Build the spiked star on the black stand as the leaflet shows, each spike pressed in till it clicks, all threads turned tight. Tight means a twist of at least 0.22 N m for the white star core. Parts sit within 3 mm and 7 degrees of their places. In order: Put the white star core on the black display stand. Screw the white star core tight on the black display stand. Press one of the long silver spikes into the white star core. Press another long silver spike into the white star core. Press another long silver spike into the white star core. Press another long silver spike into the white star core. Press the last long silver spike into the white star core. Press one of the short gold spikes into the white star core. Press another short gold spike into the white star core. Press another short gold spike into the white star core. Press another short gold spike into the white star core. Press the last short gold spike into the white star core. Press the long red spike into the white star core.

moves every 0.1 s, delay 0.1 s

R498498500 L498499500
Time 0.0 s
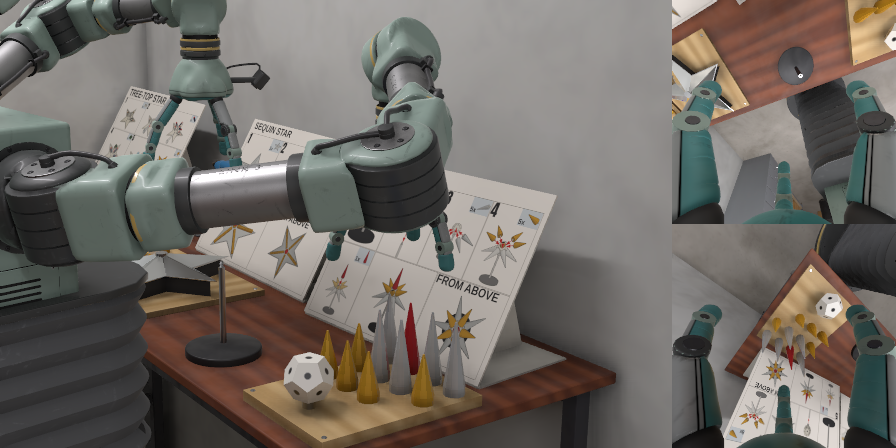C514 R518592575500600500433500575142t500418647i571541647m429541647e512555509 L449578654500600500567500426142t500582647i571459647m429459647e387531686

R498496500 L498496500
R498489500e501491503 L498489500e501492500
R499480500e501482503 L498480500e501482499
R499470500e500473503 L499471500e501474499
R498468500e500471503 L498469500e501472499
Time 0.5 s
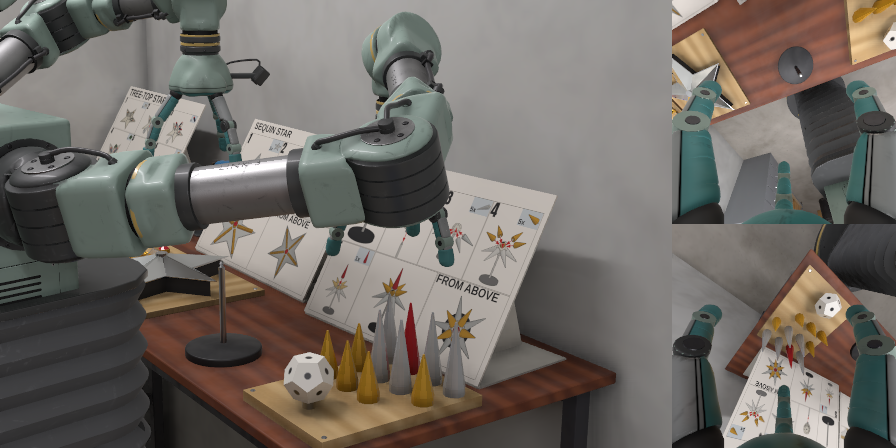C514 R518589575500600500433500574142t500418647i571541647m429541647e512553509 L449576654500600500567500426142t500582647i571459647m429459647e387528686

R498470500e501472503 L498470500e502473499
R498472500e501473503 L498472500e502474500
R499476500e501476502 L499476500e502477501
R499484500e501483502 L499485500e502484502
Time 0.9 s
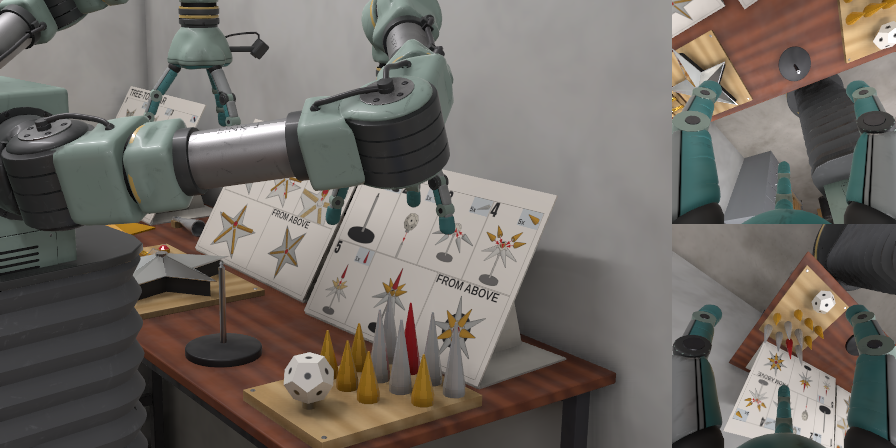C514 R518580575500600500433500574142t500418647i571541647m429541647e512543509 L448566654500600500567500426142t500582647i571459647m429459647e387519685

hold
hold
L498499500
hold
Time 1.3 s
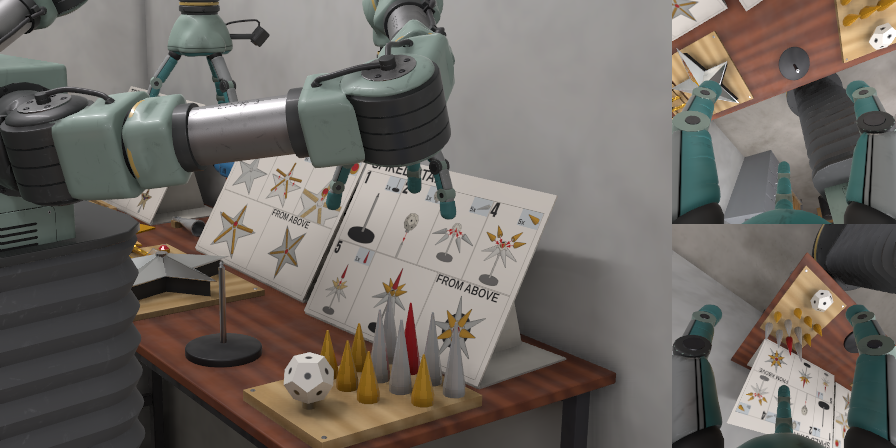C514 R518576575500600500433500575142t500418647i571541647m429541647e512539509 L449562654500600500567500426142t500582647i571459647m429459647e387515686

hold
hold
B499502500
B493511502
B484523505
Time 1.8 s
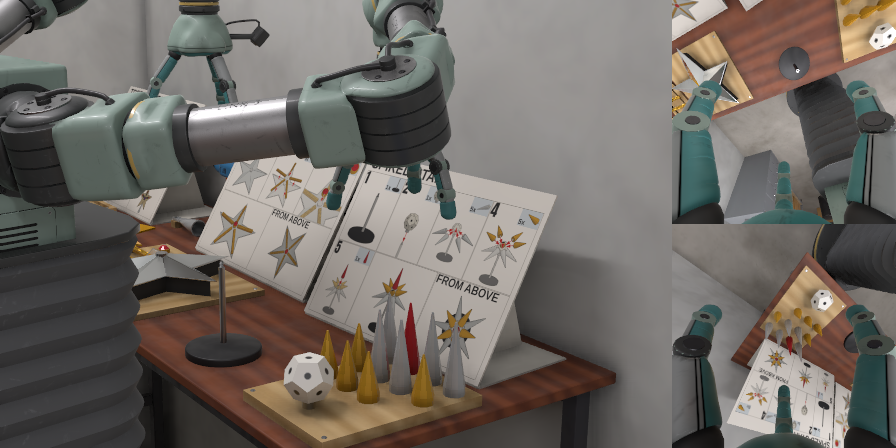C514 R518576575500600500433500575142t500418647i571541647m429541647e512539509 L449562654500600500567500426142t500582647i571459647m429459647e387515686

R493496502 B475536507
B469544509
B467547509
B469544509
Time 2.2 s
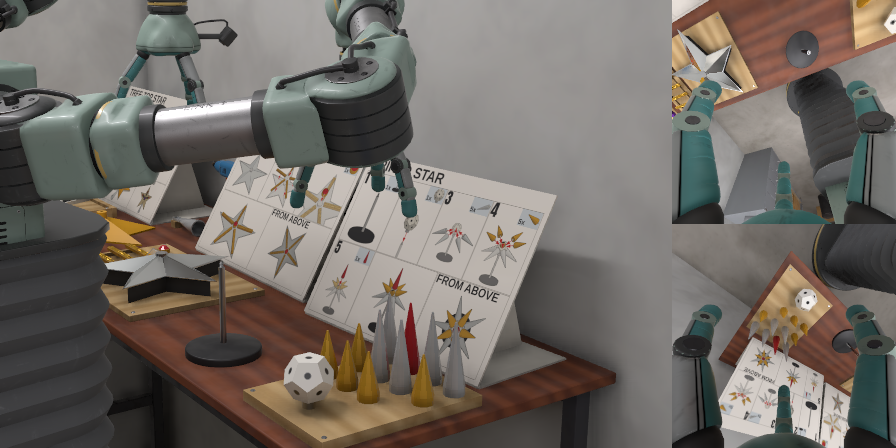C514 R503576581500600500432500573142t500418647i571541647m429541647e498539515 L432562659500600500568500427142t500582647i571459647m429459647e368515690

B475536507
B484523505
hold
hold
